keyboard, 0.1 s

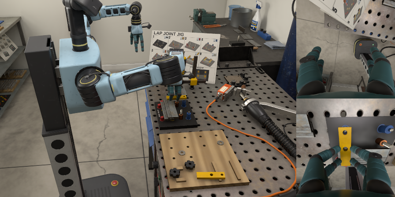R 122 697 1142, -1 100 -1, 8 0 -100, 20, tips 19 -18 130, 19 18 130, -19 18 130, -19 -18 130. L -74 570 1526, 0 100 0, 27 0 -96, 112, tips 19 66 131, 19 -66 131, -19 -66 131, -19 66 131. Base. Camera 777, -1 53 85, 100 1 0

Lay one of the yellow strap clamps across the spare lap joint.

R> f4 x15
